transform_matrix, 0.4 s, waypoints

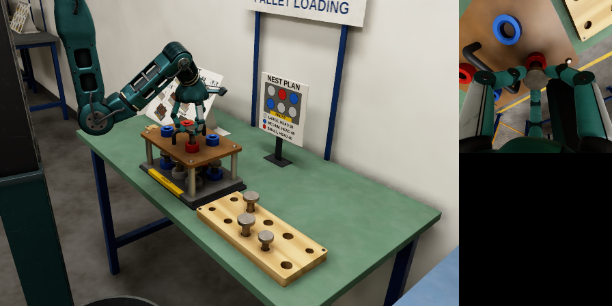R 364 12 1040, -2 1 -100, -82 -57 1, 33, tips 0 -24 151, 22 13 151, -22 13 151. Base. Camera -49 -1029 1511, 41 79 -45, 89 -46 1
matrix: 0.572 -0.820 -0.018 0.364 -0.820 -0.572 0.014 0.012 -0.022 0.007 -1.000 1.040; gripper: 0.033; thumb: 0.000 -0.024 0.151; index: 0.022 0.013 0.151; middle: -0.022 0.013 0.151
base: 0.000 0.000 0.000

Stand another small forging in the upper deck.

matrix: 0.571 -0.820 -0.016 0.364 -0.820 -0.572 0.015 0.012 -0.021 0.005 -1.000 1.031; gripper: 0.018; thumb: 0.000 -0.007 0.144; index: -0.001 -0.002 0.138; middle: 0.002 -0.002 0.137
